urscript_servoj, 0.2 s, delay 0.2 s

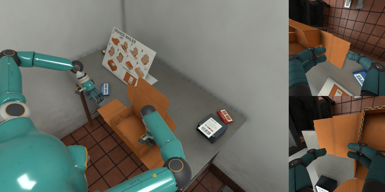R joints 100 46 -86 95 88 -95 -19, 478 -153 73, 0 -32 -95, 1 95 -32, 48, tips 0 -33 130, 12 32 131, -12 32 131. L joints 78 96 -79 112 122 -52 -60, 418 292 85, 8 -49 -87, -14 86 -50, 48, tips 0 33 130, 12 -32 131, -12 -32 131. Torso joints 464. Base. Camera 115 -438 972, 46 49 -74, 74 -67 2
servoj([1.7454, 0.7958, -1.4993, 1.6587, 1.5276, -1.6527, -0.3363]) # right
rq_move(157) # right
set_thumb([0.000, -0.033, 0.130]) # right
set_index([0.012, 0.032, 0.131]) # right
set_middle([-0.012, 0.032, 0.131]) # right
servoj([1.3700, 1.6710, -1.3822, 1.9528, 2.1339, -0.9124, -1.0539]) # left
rq_move(158) # left
set_thumb([0.000, 0.033, 0.130]) # left
set_index([0.012, -0.032, 0.131]) # left
set_middle([-0.012, -0.032, 0.131]) # left
set_torso([0.464])
set_base([0.000, 0.000, 0.0000])

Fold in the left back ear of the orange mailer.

servoj([1.7422, 0.7725, -1.5194, 1.6463, 1.5140, -1.6609, -0.3228]) # right
rq_move(143) # right
set_index([0.012, 0.044, 0.134]) # right
set_middle([-0.012, 0.035, 0.132]) # right
servoj([1.3440, 1.6465, -1.3898, 1.9328, 2.1204, -0.8895, -1.0681]) # left
rq_move(159) # left
set_torso([0.463])
